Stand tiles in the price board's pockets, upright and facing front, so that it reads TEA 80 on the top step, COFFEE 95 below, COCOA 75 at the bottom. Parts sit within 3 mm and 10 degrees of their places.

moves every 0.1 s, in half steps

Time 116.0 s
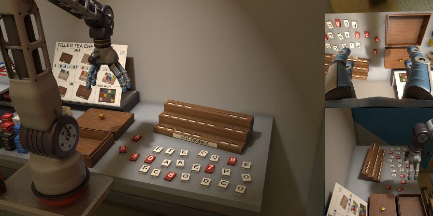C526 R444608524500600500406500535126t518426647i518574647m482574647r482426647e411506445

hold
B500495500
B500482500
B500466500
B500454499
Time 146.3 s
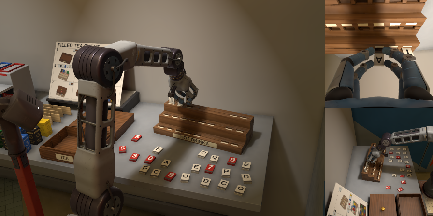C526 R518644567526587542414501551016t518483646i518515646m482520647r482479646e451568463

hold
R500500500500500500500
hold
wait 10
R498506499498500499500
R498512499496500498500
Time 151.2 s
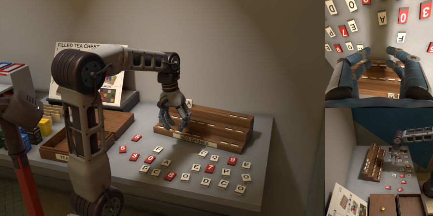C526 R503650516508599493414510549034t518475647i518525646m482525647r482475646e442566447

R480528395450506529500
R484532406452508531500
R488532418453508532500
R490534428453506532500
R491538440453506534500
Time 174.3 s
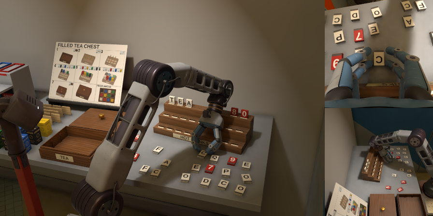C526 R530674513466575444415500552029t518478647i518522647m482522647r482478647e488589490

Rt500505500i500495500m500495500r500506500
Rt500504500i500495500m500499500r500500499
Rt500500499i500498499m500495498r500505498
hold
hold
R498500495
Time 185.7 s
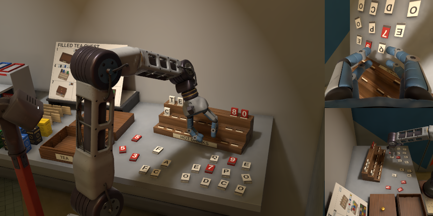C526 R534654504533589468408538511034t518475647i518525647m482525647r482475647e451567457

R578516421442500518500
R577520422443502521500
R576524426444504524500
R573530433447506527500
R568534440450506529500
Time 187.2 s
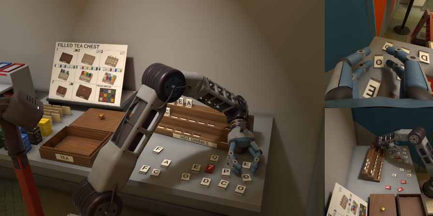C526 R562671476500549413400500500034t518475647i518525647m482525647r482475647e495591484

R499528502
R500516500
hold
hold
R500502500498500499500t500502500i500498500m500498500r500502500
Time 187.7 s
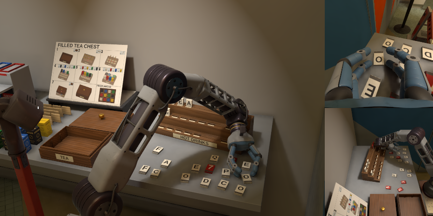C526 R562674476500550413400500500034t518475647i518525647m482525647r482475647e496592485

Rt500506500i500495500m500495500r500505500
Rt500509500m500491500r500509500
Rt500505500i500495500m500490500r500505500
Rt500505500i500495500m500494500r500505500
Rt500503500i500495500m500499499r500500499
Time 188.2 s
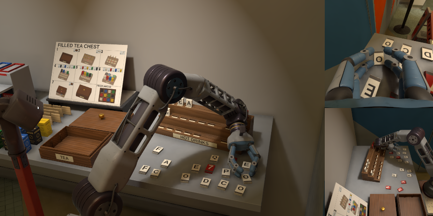C526 R562673476500549413400500500019t518484647i518518647m482521648r482480647e496592485

Rt500503499i500497499m500494498r500505498
R500498500t500501499
R497484503502500496500r500505499
R492466509508498492500
R479450524520496485500
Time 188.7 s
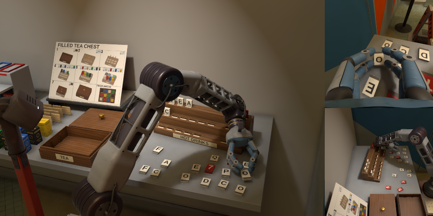C526 R560669477503553415400504499015t518485646i518516646m482521647r482480647e494590484

R466444538529494478500
R454444552538494473500
R445450561544496473500
R440454568548496475500
R438460571550496476500
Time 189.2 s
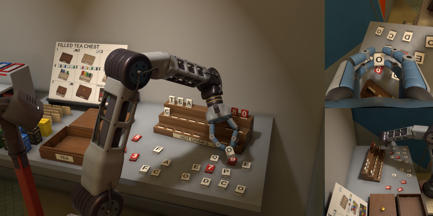C526 R547656494523578442404529501015t518485646i518516646m482520647r482480647e470574472

R439466576551498478500
R437470580553500484500
R436476583554500486500
R434478587555502489500
R432482592555504493500
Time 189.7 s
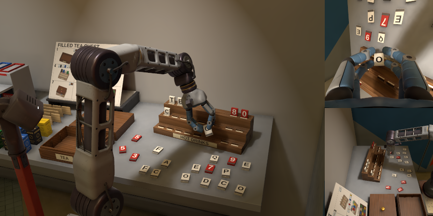C526 R529649518536592485410538519015t518485646i518516646m482520647r482480647e451567458

R433486595555504498500
R431490599554506502500
R433494599554508506500
R434500602552510510500
R435506600548512514500
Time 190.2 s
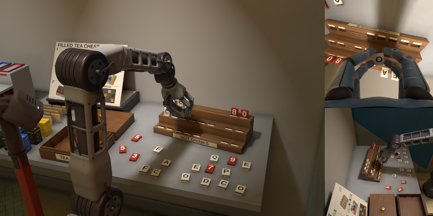C526 R511647546533590527411520541015t518485646i518516646m482520647r482480647e444566451

R444516589542514518500
R457522573534514517500
R475526552520510513500
R489528530508504508500
R496520514
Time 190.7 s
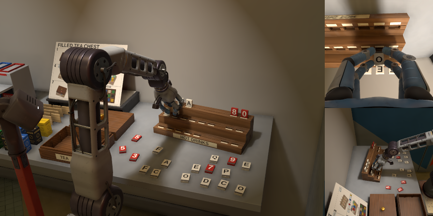C526 R502653561526587542414501551015t518485646i518516646m482520647r482480647e445566455

R498506504501500503500
hold
hold
hold
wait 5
R502506501
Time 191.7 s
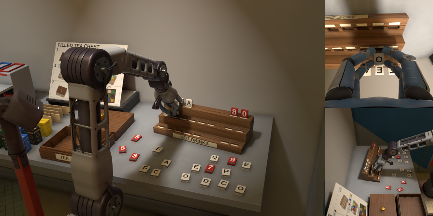C526 R502653561525587543414500551015t518485646i518516646m482520647r482480647e445567456

R502512501499500502500
R500514500
R500514500
R499514502
R500514500
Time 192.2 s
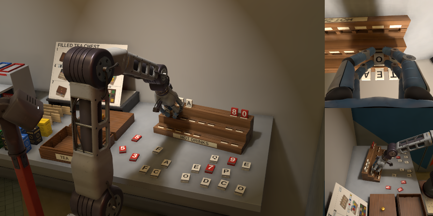C526 R502657562525587542414499552015t518485646i518516646m482520647r482480647e446567458

R498510499
hold
R500500500
hold
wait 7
R500502500m500496499
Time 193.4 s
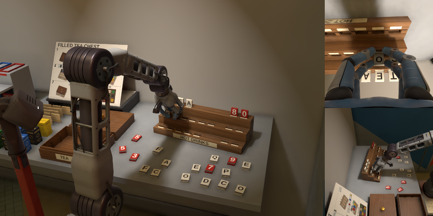C526 R502658561525587542414499552015t518485646i518516646m482520647r482480647e446567458

Rt500496500i500503500m500499499r500501499
Rt500492501i500507501m500503500r500497500
Rt500490501i500509501m500504500r500495500
Rm500504500r500495500
Rr500497500
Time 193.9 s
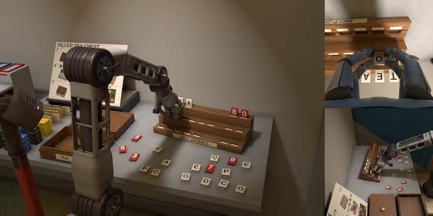C526 R502658561525587542414499552032t518476647i518523647m482524647r482476647e446567458

R496496494t500499500
R493492486
R487486475498498499500
R480482461496498500500
R471480437487498505500
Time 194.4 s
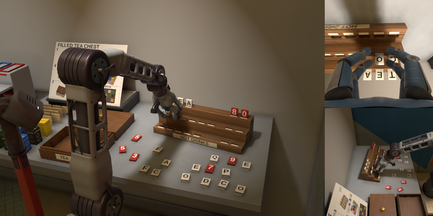C526 R499655556524588541414500551034t518475647i518525647m482525647r482475647e443566452

R462482416474496509500
R456488400462494512500
R454496391456494516500
R456502391450496520500
R457506398447496521500
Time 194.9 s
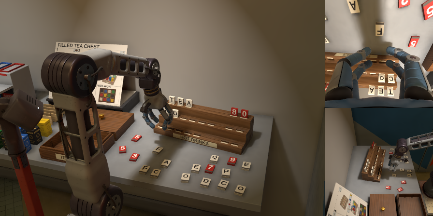C526 R487653528512599511411506546034t518475647i518525647m482525647r482475647e438566441

R462510412447496523500
R467514420446496524500
R473518432447498527500
R476520439447498527500
R480524450448498525500
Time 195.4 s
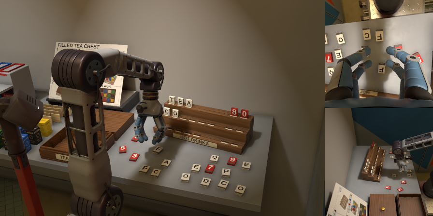C526 R478657506491593464408506540034t518475647i518525647m482525647r482475647e443566451

R483526458448498525500
R487530464449500528500
R490532472450500529500
R493530482457500525500
R495530487463500519500
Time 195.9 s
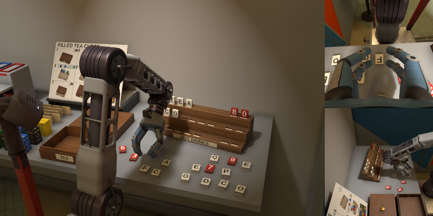C526 R474664496472563428407501537034t518475647i518525647m482525647r482475647e455571473

R497530492472500514500
R500526496483500510500
R501516498491500505500
hold
hold
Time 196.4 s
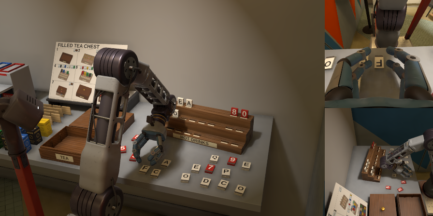C526 R474669494468549419407500537034t518475647i518525647m482525647r482475647e460576483

hold
R500516500
R499530502501500498500
R499526502
R500514500
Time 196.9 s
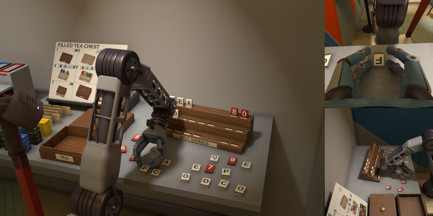C526 R474673495468549419407500537034t518475647i518525647m482525647r482475647e461577486

R500506500
hold
hold
Rt500504500i500496500m500496500r500504500
R502500501500502500500t500507500i500493500m500493500r500508500
Rt500505500i500495500m500489500r500511500
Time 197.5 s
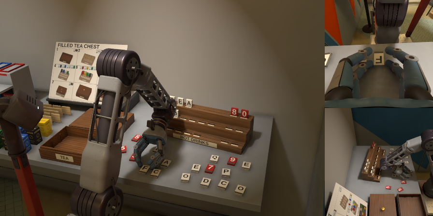C526 R474673495467549419407500538025t518480647i518521647m482522647r482479647e462577486

Rt500505500i500494500m500494500r500506500
Ri500497500m500498499r500502499
Rt500502499i500497499m500495498r500505498
Rt500501499i500498499
R500498500
R500484500508500497500
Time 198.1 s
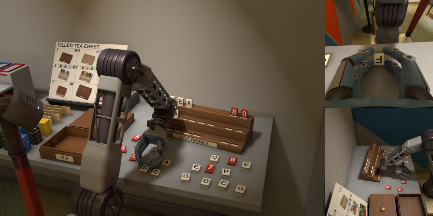C526 R474673495467549419407500538017t518483646i518516646m482521647r482480647e462577486

R501468503517500490500
R505458509528500486500
R511454516537502481500
R515454522543502477500
R519456528547502477500
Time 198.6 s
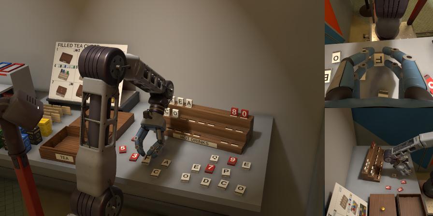C526 R476663498476574437408503539017t518484646i518516646m482521647r482480647e452569467

R524458535550504476500
R527460542550504476500
R530464550550504476500
R536466557550504476500
R543468567550504476500
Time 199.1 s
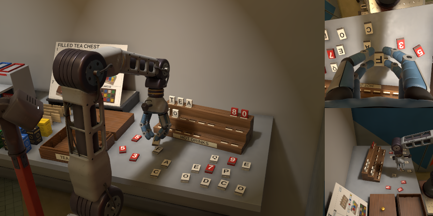C526 R485654512494598479410504544017t518484646i518516646m482521647r482480647e442566448

R547472577551502474500
R554476587551502474500
R559480595550504476500
R563490601549504478500
R561500601544504480500
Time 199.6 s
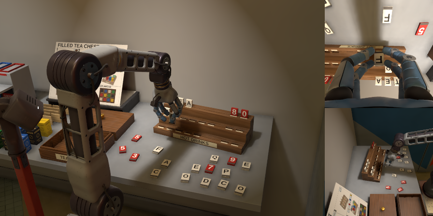C526 R500648538516596524413502548017t518484646i518516646m482521647r482480647e440566446

R554512591536504483500
R544522576528504486500
R530530550516502494500
R516532529507500499500
R508520512
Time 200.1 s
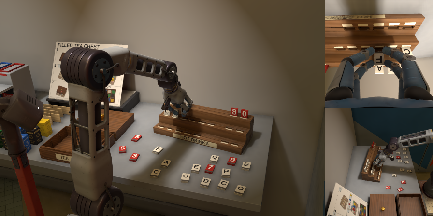C526 R511653556525587543414500551017t518484646i518516646m482521647r482480647e446566455

R501508503
hold
hold
hold
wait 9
R500504500499502502500
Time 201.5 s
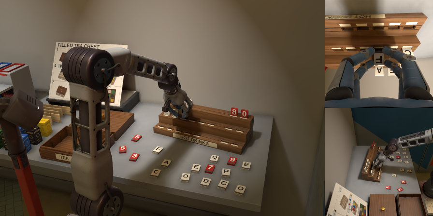C526 R511654556525587543414500551017t518484646i518516646m482521647r482480647e447567455

R500510500498502504500
R500514500
R500514500
R500516500
R500516500
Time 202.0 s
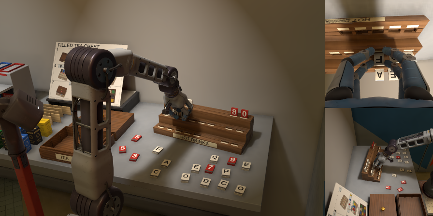C526 R511657556524587542414499552017t518484646i518516646m482521647r482480647e448567457

R500510500
hold
hold
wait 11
R500502500t500497500i500503500m500498499r500502499
Rt500494500i500507500m500502499r500498499
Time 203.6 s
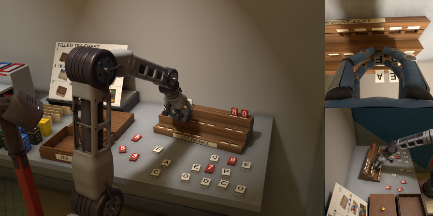C526 R511658556524587542414499552019t518482646i518517646m482521647r482480647e448567457

Rt500492501i500509501m500504500r500495500
Rm500504500r500495500
hold
R496496494
R493490486
